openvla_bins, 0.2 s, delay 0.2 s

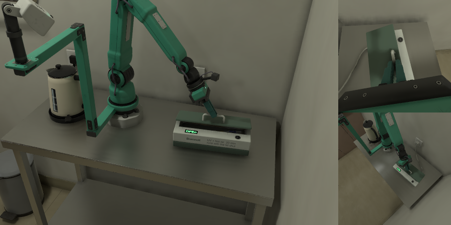R 173 4 1272, 52 82 25, -19 39 -90, 8. Camera 852, 1 -83 -56

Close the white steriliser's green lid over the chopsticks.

128 131 128 127 128 128 15
